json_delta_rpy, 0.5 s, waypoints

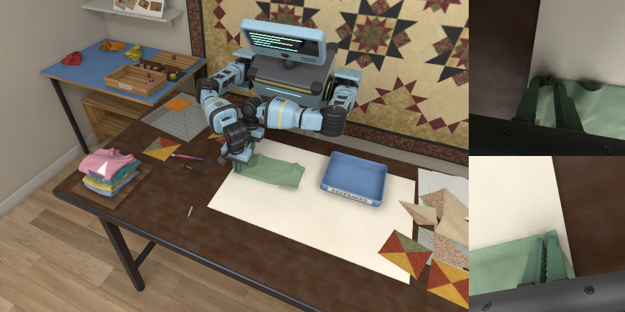R 582 -28 17, -10 -1 -99, 2 -100 1, 4. L 467 -35 18, 17 3 -98, -2 100 3, 21. Base. Camera 1364 378 900, -65 -35 -68, -46 89 -1

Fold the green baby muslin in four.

{"right": {"position": {"x": 0.3, "y": -0.4, "z": -3.0}, "rotation": {"roll": 0.0, "pitch": 0.1, "yaw": 0.0}, "grip": 0.05}, "left": {"position": {"x": 0.0, "y": -3.0, "z": -2.9}, "rotation": {"roll": 0.9, "pitch": -0.1, "yaw": 0.0}, "grip": 0.17}, "base": {"forward": -0.3, "left": 0.2, "turn_left": 0.0}}
